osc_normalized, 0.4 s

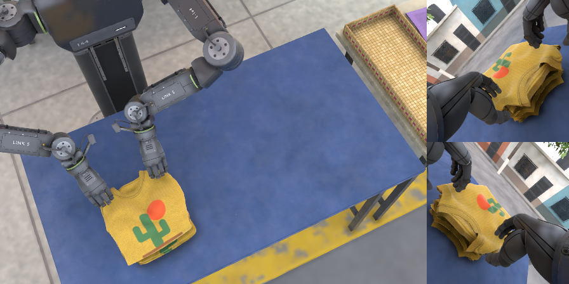R 479 -183 897, 10 3 -99, 96 28 10, 39, tips 12 13 104, 17 65 105, 4 66 105, -11 66 102, -23 67 92. L 468 -25 895, 10 -2 -99, -99 14 -11, 39, tips 12 -13 104, 18 -65 106, 3 -65 105, -10 -66 102, -24 -67 92. Base. Camera 1100 -58 2268, -41 15 -90, 42 90 -4

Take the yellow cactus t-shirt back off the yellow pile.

[-0.012, -0.012, 0.155, -0.025, 0.076, 0.010, 0.03, 0.000, 0.000, 0.000, 0.000, 0.000, 0.000, 0.000, 0.000, 0.000, 0.000, 0.000, 0.000, 0.000, 0.000, 0.000, -0.024, 0.013, 0.160, 0.010, 0.081, 0.015, 0.03, 0.000, 0.000, 0.000, 0.000, 0.000, 0.000, 0.000, 0.000, 0.000, 0.000, 0.000, 0.000, 0.000, 0.000, 0.000, 0.000, 0.000, 0.000]
